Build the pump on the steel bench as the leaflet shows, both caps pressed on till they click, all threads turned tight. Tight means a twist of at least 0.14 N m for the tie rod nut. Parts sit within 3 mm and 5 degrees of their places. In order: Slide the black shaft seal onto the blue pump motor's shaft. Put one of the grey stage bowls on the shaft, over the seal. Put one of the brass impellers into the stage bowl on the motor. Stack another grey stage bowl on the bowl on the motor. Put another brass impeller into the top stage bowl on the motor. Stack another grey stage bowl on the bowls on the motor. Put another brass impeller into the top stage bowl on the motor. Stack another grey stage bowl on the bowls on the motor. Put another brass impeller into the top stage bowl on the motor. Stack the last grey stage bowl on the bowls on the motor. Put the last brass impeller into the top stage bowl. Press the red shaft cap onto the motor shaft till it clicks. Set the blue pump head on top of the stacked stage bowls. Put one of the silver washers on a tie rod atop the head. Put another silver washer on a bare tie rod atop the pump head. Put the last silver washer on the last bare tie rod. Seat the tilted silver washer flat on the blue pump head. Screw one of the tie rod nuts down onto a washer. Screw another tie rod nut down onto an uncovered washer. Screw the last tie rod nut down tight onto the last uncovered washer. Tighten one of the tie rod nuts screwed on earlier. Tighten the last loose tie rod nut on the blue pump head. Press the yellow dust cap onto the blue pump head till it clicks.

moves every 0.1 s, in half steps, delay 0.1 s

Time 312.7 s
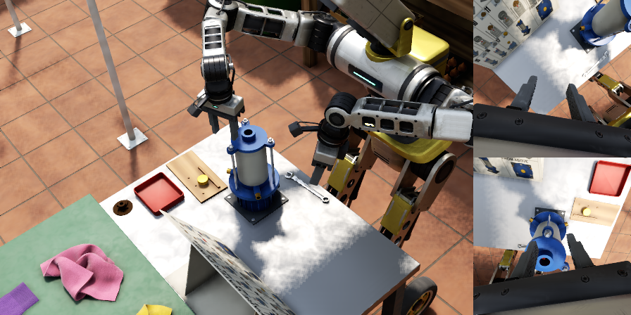C546 R468782545500600500416500554048e469737616 L525779501475597507526500597050e605720471

R430508532500528500500
R438538534500524500500
R450564537500520502500
R458582538500516502500
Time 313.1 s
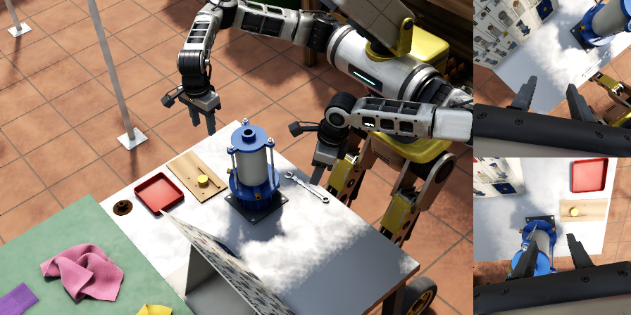C546 R454784551501600500429501570048e469738621 L525779501475597507526500597050e605720471

R462592540500514500500
R466598538500516500500
R470598536500516500500
R478600535500516500500
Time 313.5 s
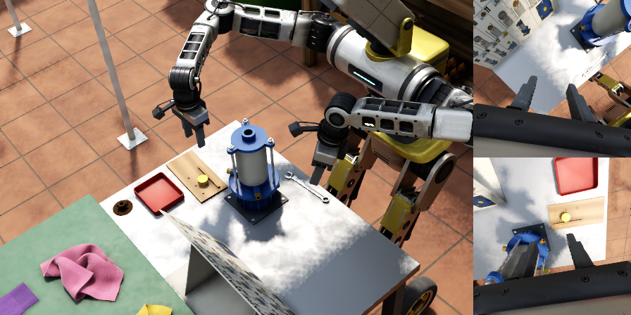C546 R445803560500600500438500578048e467747629 L525779501475597507526500597050e605720471

R484604531500516500500e499534520
R492606528500518502500e499530514
R498604526500518502500
R505600522500518500500
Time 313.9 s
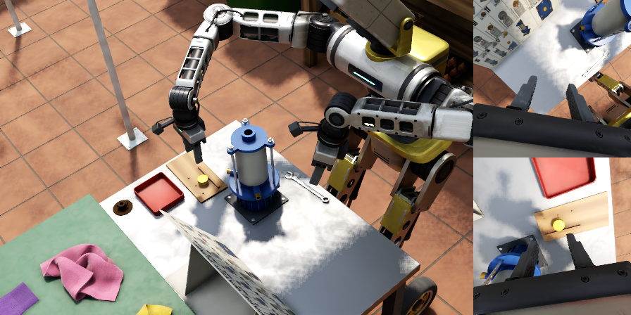C546 R441826567500600500448500586048e466755633 L525779501475597507526500597050e605720471

R507592518500516500500
R505570512500512500500
R504544508500508500500
R502520504
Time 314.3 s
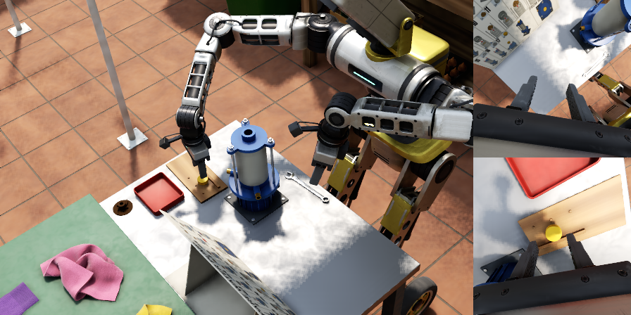C546 R443845571500600500459500591048e466763633 L525779501475597507526500597050e605720471

hold
hold
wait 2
R502514500
R502528500
